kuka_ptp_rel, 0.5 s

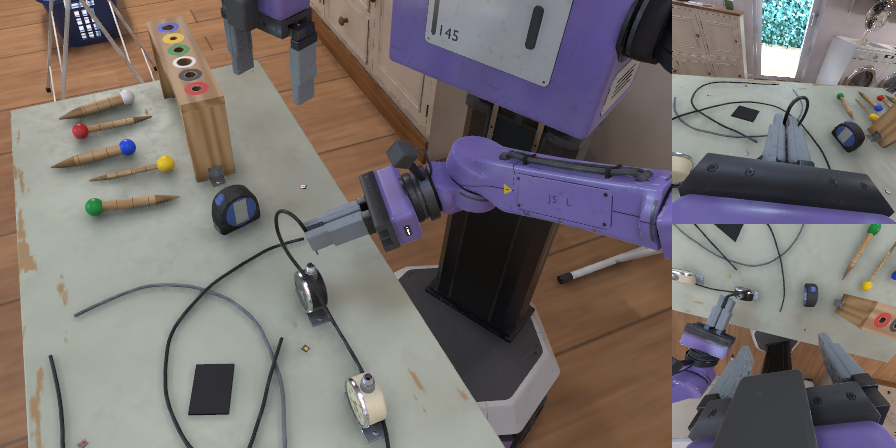R joints 147 41 54 118 100 96 -149, 399 -143 296, 0 0 -100, 0 -100 0, 94. L joints 91 40 60 132 -28 62 85, 459 -20 148, 74 -59 -33, -63 -78 -2, 7. Torso joints 722. Base. Camera 834 335 681, -54 -46 -71, -65 76 0

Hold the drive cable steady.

R: PTP_REL {A1 -0.02, A2 -0.11, A3 0.06, A4 -0.02, A5 0.03, A6 -0.01, A7 0.08}
L: PTP_REL {A1 -11.73, A2 -14.08, A3 -0.90, A4 -4.15, A5 -29.80, A6 38.93, A7 -12.73}
L: GRIP(0.0)
